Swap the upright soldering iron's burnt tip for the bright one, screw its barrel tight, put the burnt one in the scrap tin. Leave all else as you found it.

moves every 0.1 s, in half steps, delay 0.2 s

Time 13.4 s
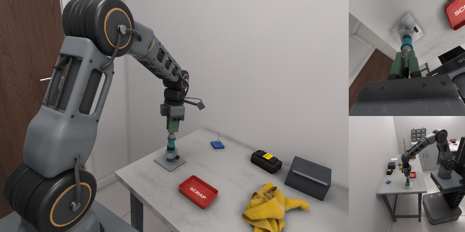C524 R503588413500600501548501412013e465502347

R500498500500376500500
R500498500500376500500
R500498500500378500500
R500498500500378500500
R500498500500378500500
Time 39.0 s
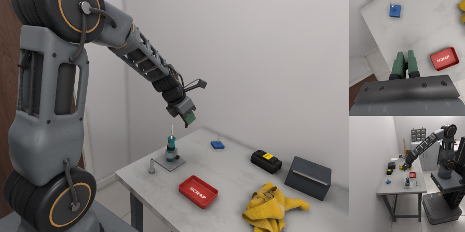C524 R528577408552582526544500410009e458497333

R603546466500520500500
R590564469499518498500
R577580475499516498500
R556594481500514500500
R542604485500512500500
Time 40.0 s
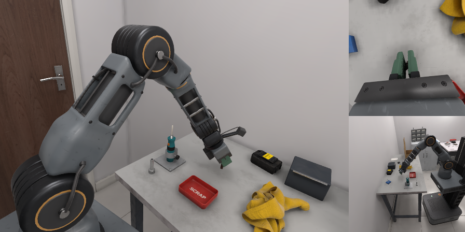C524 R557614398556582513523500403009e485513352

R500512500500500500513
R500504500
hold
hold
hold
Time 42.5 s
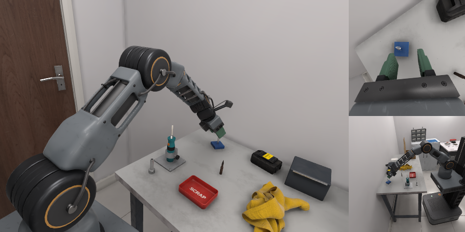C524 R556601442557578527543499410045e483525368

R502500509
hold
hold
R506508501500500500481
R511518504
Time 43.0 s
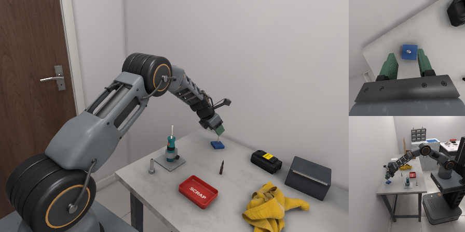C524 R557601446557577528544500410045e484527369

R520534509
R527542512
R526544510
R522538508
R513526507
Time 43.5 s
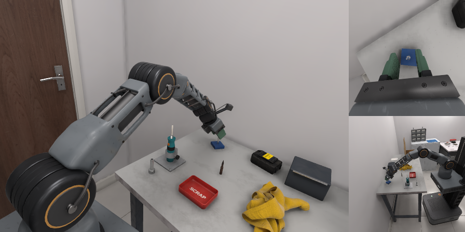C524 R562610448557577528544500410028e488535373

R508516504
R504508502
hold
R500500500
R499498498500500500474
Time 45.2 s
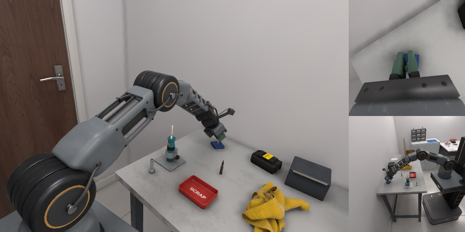C524 R564612449557577528544500410009e489538373

R500472500
R501484502
hold
hold
hold
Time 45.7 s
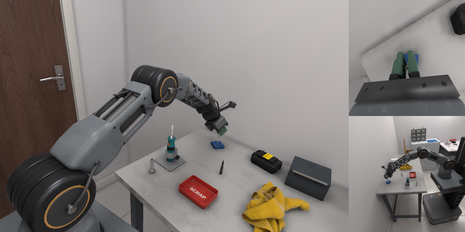C524 R564604449557577528544500410009e488535372

R493488495
R484472490
R469446484500498500500
R459426477500496500500
R448412470500494500500
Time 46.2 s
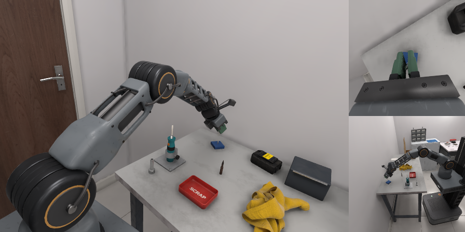C524 R561599447557577529545500411009e486529370

R443408466500494500500
R436412461498494501500
R431420458498494501500
R420434451
R412452447500496500500
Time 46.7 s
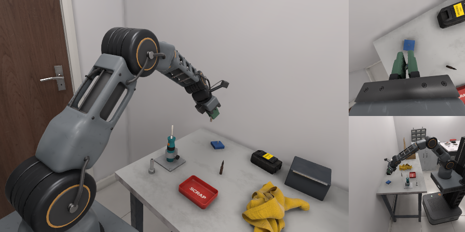C524 R545577438555577532550500413009e473510356

R404470444500494500500
R403484442498494501500
R400496442498494501500
R404504444498494501500
R417512451
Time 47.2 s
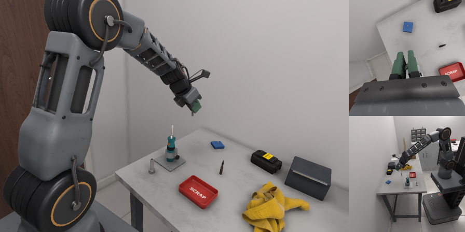C524 R521569423554577535554500416009e458498338

R437518463498498501500
R463522479498498501500
R481518489
R495510497
hold
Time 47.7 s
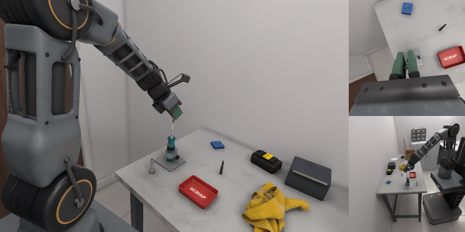C524 R507574415553577535556500417009e452495329

R500502500
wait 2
R500502500502500499500
R500504500
R499510498
R499516498
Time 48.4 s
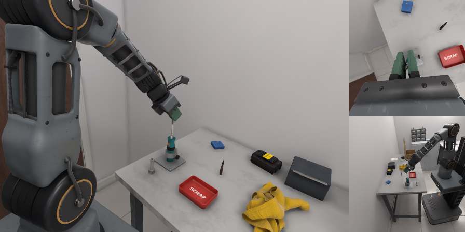C524 R506574415553577536556500417009e452495329

R500524500
R500528500
R500530500
R499528498
R499522498
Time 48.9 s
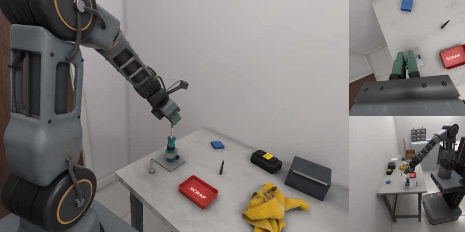C524 R506580415553577536556500417009e453496332

R499514498
hold
hold
R499502498498500501513
hold
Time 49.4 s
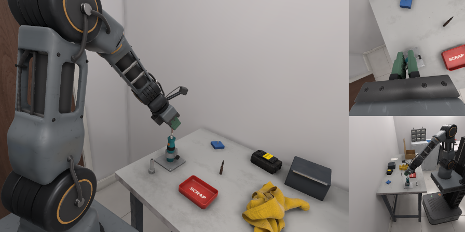C524 R506583415553576536556500417009e454496334

R499502498500500500500
hold
R497498500500500500518
R487496493498498504500
R473494483495494507500
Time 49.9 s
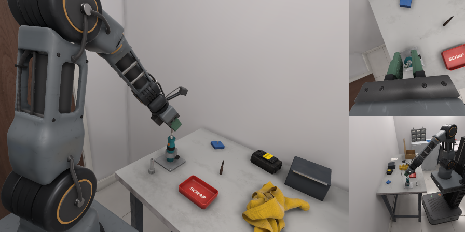C524 R506584414553577536556500417035e454496334

R457496465488486514500
R444502455482480522500
R446516451474472528500
R453530453468466533500
R462544456465462536500
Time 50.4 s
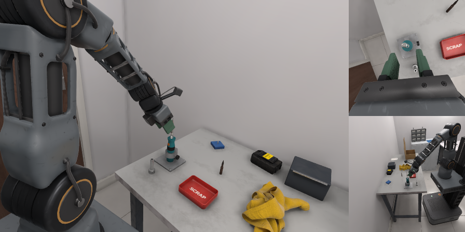C524 R495584406536588532567499426040e450495325

R468554459462462536500
R473568466462466530500
R478574472465470523500
R487564480476478514500
R494546489486488508500
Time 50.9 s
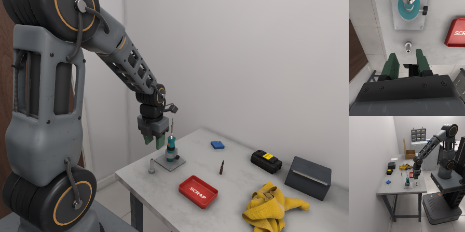C524 R486601396502600505588500452040e456497334

R499524496494496502500
hold
hold
hold
R500510500500500500488
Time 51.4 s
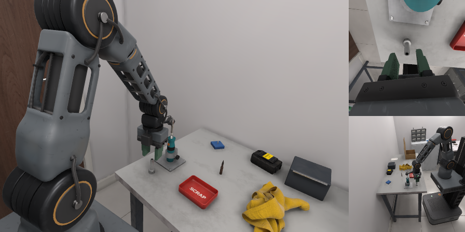C524 R486606395500600501589500455040e458498340

R499522498
R499538498
R499548498
R499542498
R499530498
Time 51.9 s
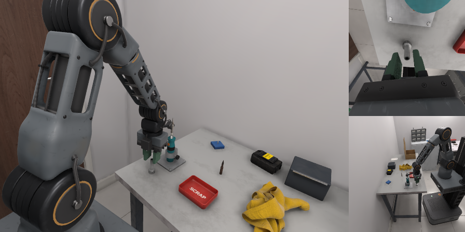C524 R486613395500600501589500455028e461500344

R499514498
hold
hold
R501500502500500500472
hold
hold
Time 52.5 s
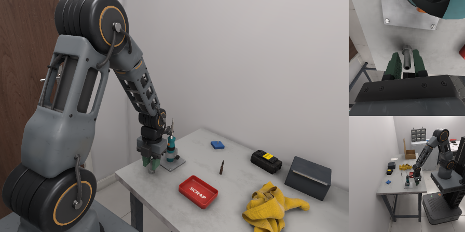C524 R486617395500600501589500455028e462502347

hold
hold
hold
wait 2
R502490499500498500500
R502474499500492500500
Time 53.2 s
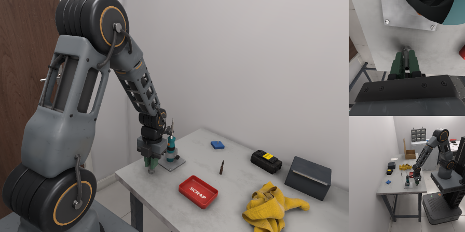C524 R486617395500600501589500455013e462502347

R500448500500472500500
R500424500500448500500
R500402500500420500500
R501390502500400500500
R502386503500388500500
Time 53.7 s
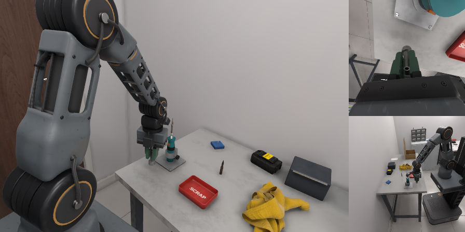C524 R486601395500600501599500489013e457497337

R502392503500384500500
R506402508499382498500
R512414511499382498500
R518432519498384501500
R524448524498384501500
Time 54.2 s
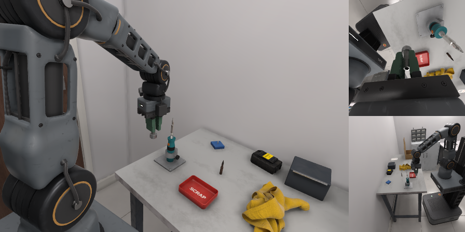C524 R487575396500600501560499580013e451495325

R529464530500384500500
R533474535502382499500
R534482537502386499500
R533488535500394500500
R524492527500420500500
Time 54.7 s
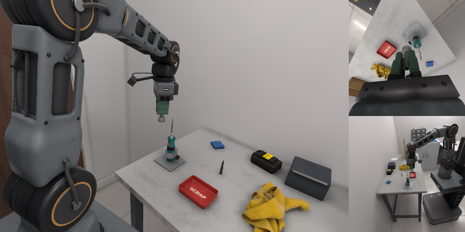C524 R494565404500600501461499592013e455496332

R518496519500446500500
R509498508502472499500
hold
hold
R505500506
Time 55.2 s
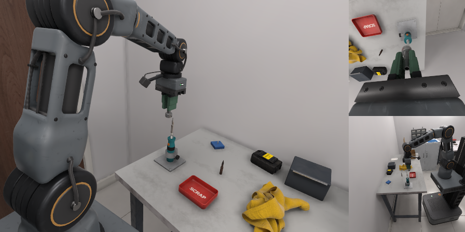C524 R499564408500600501426499567013e458497336

R510504513
R518514519
R519524521
R515538516
R509552508
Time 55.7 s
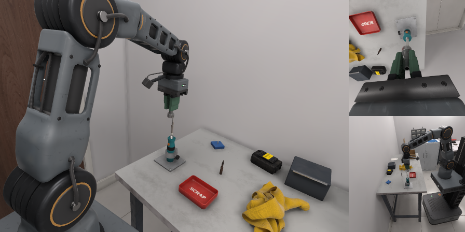C524 R501566411500600501426499567014e460499340

R505560503
R501556502
R500552500
R500546500
R500536500
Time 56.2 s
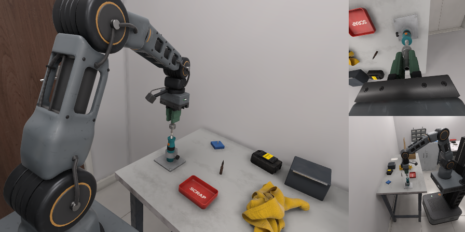C524 R503580413500600501426499567013e463501344

R500526500
R499516498
R499510498
R500504500
hold
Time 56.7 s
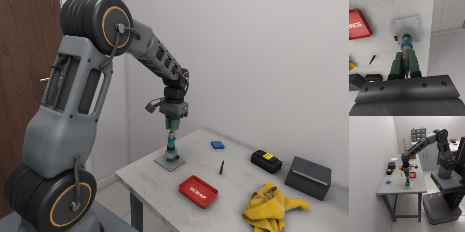C524 R503587413500600501426499567013e464502346

hold
R500502500500534500500
R500502500500568500500
R500502500498598501500
R500502500498612501500
R500502500500620500500
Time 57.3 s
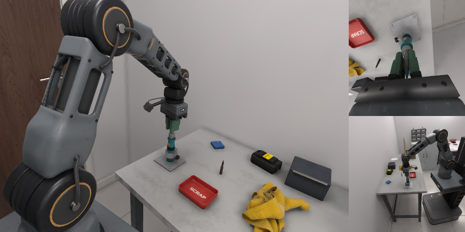C524 R503587413500600501450499587013e464502346

R500502500500622500500
R500502500501624502500
R500502500501622502500
R500502500501622502500
R500502500500622500500
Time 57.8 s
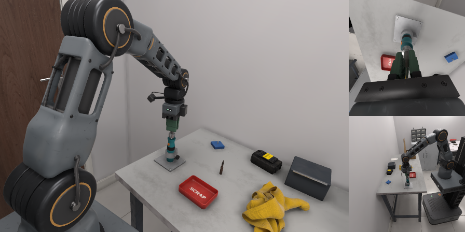C524 R503587413500600501553499585013e464502347

R500502500500622500500
R500502500501622502500
R500500500501624502500
R500500500500624500500
R500500500500624500500
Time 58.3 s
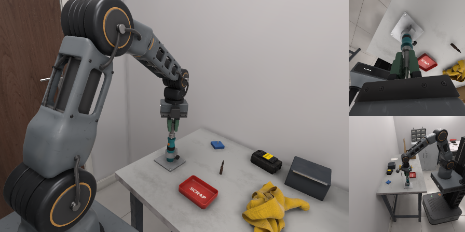C524 R503587413500600501600500492013e464502347

R500500500500622500500
R500500500500620500500
R500500500500622500500
R500500500500622500500
R500500500500622500500
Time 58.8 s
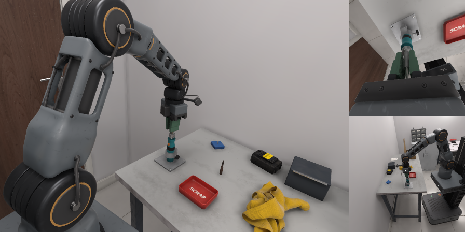C524 R503587413500600500538500408013e464502347

R500500500500622500500
R500500500500624500500
R500500500500622500500
R500500500500622500500
R500500500500622500500
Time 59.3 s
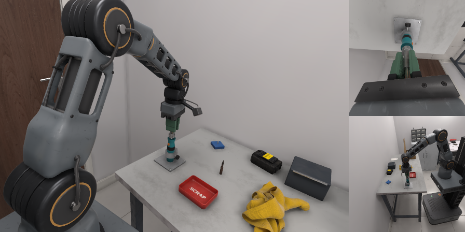C524 R503587413500600500435500424013e464502347

R500500500500620500500
R500500500500608500500
R500500500500588500500
R500500500500552500500
hold
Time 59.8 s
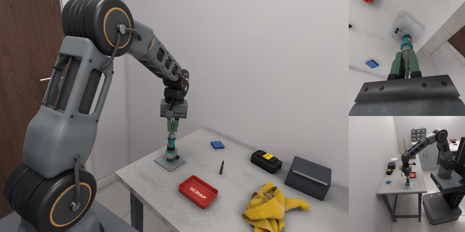C524 R503587413500600501401500516013e464502347

hold
R500500500500500500500
hold
R500500500500500500510
R500500500500500500508
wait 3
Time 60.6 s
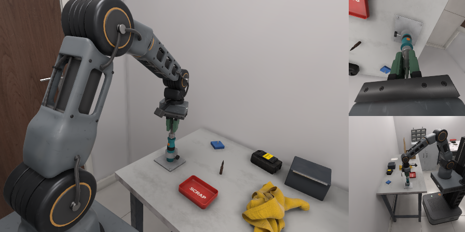C524 R503587413500600501405500531013e464502347

hold
R500500500500494500500
R500500500500468500500
R500500500500434500500
R500500500500406500500
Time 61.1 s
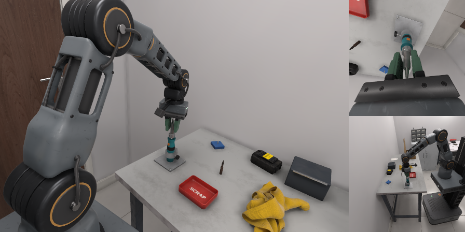C524 R503587413500600501402500522021e464502347

R500500500500388500500
R500500500500380500500
R500500500500378500500
R500500500500378500500
R500498500500378500500
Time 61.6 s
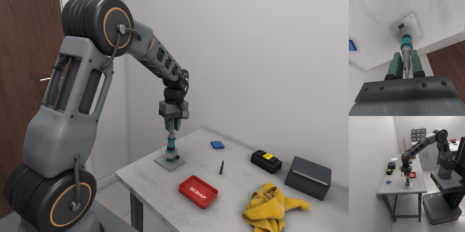C524 R503587413500600501427500432021e464502347

R500498500500378500500
R500500500500378500500
R500500500500378500500
R500500500500378500500
R502500499500378500500
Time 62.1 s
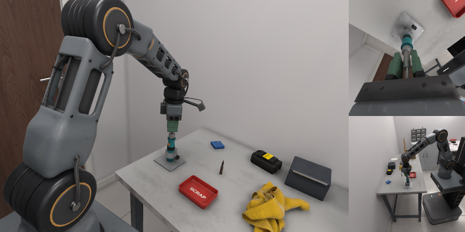C524 R503587413500600501527501404021e464502347

R502500499500378500500
R500500500500378500500
R500500500500378500500
R500500500500376500500
R500500500500376500500
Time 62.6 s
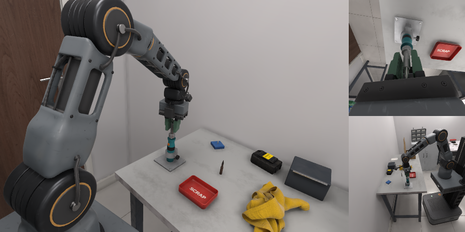C524 R503587413500600501598500480021e464502347

R500500500500378500500
R500500500500378500500
R500500500500380500500
R500500500500378500500
R500500500502378499500
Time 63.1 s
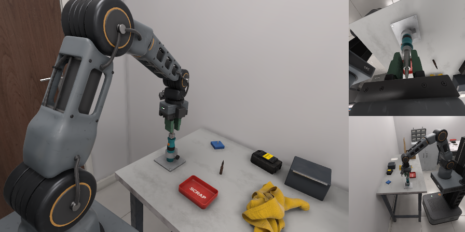C524 R503587413500600501562500578021e464502347

R500500500502378499500
R500500500500378500500
R500500500500380500500
R500500500500392500500
R500498500500412500479
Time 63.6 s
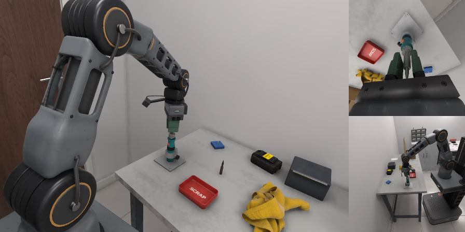C524 R503587413500600501459499591021e464502347

R500500500500448500500
hold
hold
hold
hold
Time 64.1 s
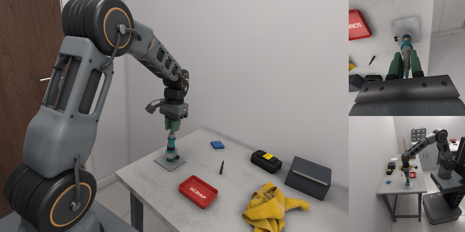C524 R503587413500600501426499567014e464502347

R500500500500506500500
R500500500500532500500
R500500500500566500500
R500500500500596500500
R500500500500612500500
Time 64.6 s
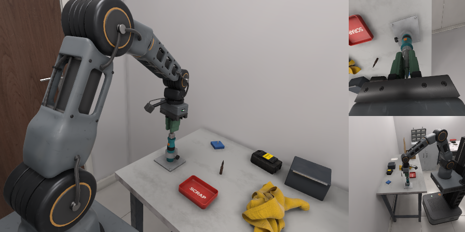C524 R503587413500600501444499583013e464502347

R500500500500620500500
R500500500500622500500
R500500500500622500500
R500500500500622500500
R500500500500622500500
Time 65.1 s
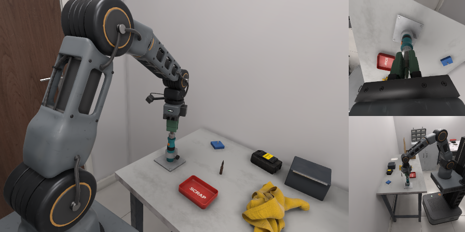C524 R503587413500600501553499585013e464502347

R500500500500622500500
R500500500500622500500
R500500500500622500500
R500500500500622500500
R500500500500622500500
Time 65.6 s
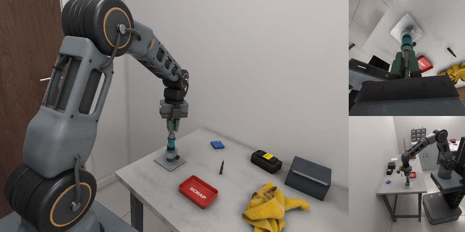C524 R503587413500600501600500502013e464502347

R500500500501622502500
R499500498501622502500
R499500498500622500500
R500500500500624500500
R500500500500624500500
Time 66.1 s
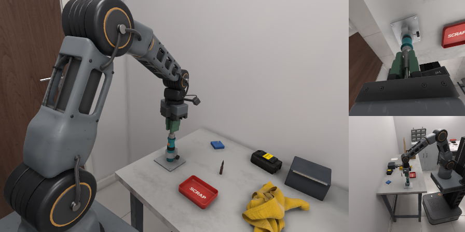C524 R503587413500600501538500407013e464502347

R500500500500622500500
R500500500500622500500
R500500500500622500500
R500500500500622500500
R500500500500622500500
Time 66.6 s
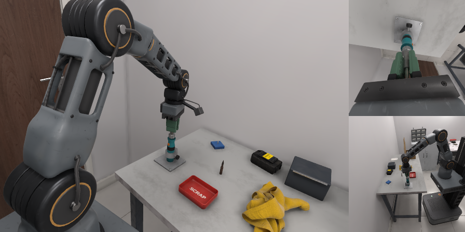C524 R503588413500600500435500424013e465502347

R500500500500622500500
R500500500500620500500
R500500500500606500500
R500500500500588500500
R500500500500552500500
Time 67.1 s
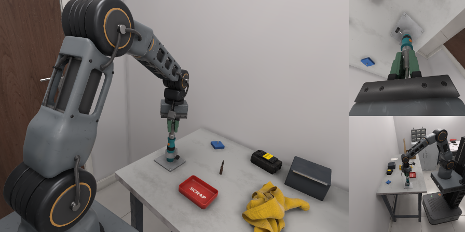C524 R503588413500600501400500508013e465502347

hold
hold
R500500500500500500500
hold
R500500500500500500510
R500500500500500500508
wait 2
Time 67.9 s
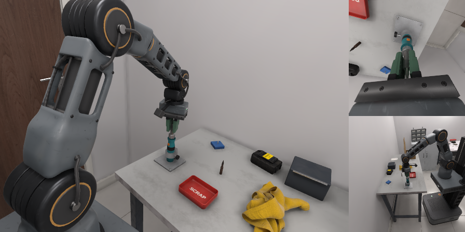C524 R503588413500600501405500531013e464502347

R500500500500494500500
R500500500500466500500
R500500500500434500500
R500500500500406500500
R500500500500388500500
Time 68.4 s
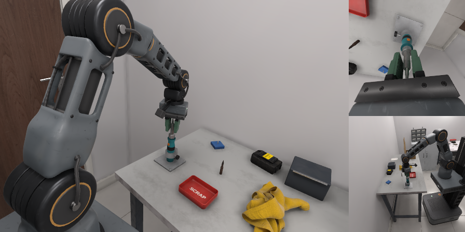C524 R503588413500600501401500515021e464502347

R500500500500380500500
R500500500500378500500
R500500500500378500500
R500498500500378500500
R500498500500378500500
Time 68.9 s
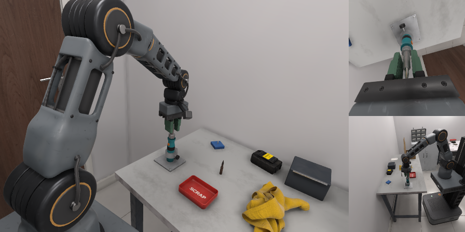C524 R503588413500600501435501424021e464502347

R500500500500378500500
R500500500500378500500
R500500500500378500500
R500500500500378500500
R500500500500378500500
